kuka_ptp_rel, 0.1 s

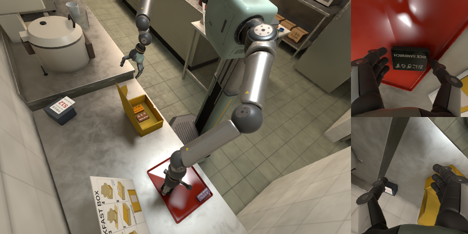R joints 85 41 -113 111 -55 -35 8, 544 -181 987, 42 1 -91, -75 57 -34, 100, tips 0 -59 145, 23 58 147, 0 58 147, -23 58 147. L joints 70 58 -115 63 -48 8 -42, 478 542 842, -1 -1 -100, 79 61 -1, 95, tips 0 57 145, 23 -55 147, 0 -55 147, -23 -55 147. Torso joints 909. Base. Camera 660 730 1780, -29 -50 -81, -94 31 15

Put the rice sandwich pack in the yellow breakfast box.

L: PTP_REL {A1 -0.41, A2 -0.40, A3 0.00, A4 -0.65, A5 0.31, A6 0.23, A7 -0.05}
L: GRIP(95.4)
